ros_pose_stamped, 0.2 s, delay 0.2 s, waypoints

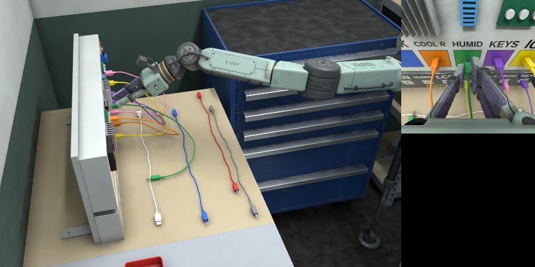R 1101 102 181, 85 17 -49, 21 -98 2, 12. Base. Camera 815 1185 914, 4 -78 -62, -100 -3 -3
pose: {position: {x: 1.1011, y: 0.1016, z: 0.1809}, orientation: {x: -0.858, y: -0.095, z: -0.502, w: 0.043}}
gripper: {position: 0.0118}
base: {forward: 0.0000, left: 0.0000, turn_left: 0.000}

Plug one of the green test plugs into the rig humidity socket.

pose: {position: {x: 1.1170, y: 0.1041, z: 0.1809}, orientation: {x: -0.857, y: -0.097, z: -0.504, w: 0.037}}
gripper: {position: 0.0000}
base: {forward: 0.0002, left: -0.0001, turn_left: 0.000}
